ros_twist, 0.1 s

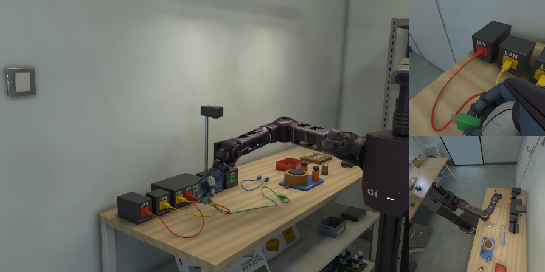R 469 -417 92, 31 60 -74, 62 -72 -32, 8, tips 12 29 104, 20 48 105, 5 49 105, -8 34 49, -18 33 44. Base. Camera 1116 715 574, -48 -86 -20, -87 49 1

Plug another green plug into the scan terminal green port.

twist: {linear: {x: -0.069, y: -0.089, z: 0.032}, angular: {x: 0.81, y: 0.10, z: -0.71}}
gripper: {position: 0.000}
thumb: {thumb_x: 0.000, thumb_y: 0.000, thumb_z: 0.000}
index: {index_x: 0.000, index_y: 0.000, index_z: 0.000}
middle: {middle_x: 0.000, middle_y: 0.000, middle_z: 0.000}
ring: {ring_x: 0.000, ring_y: 0.000, ring_z: 0.000}
little: {little_x: -0.003, little_y: 0.010, little_z: -0.006}
cmd_vel: {linear: {x: 0.000, y: 0.000}, angular: {z: 0.00}}
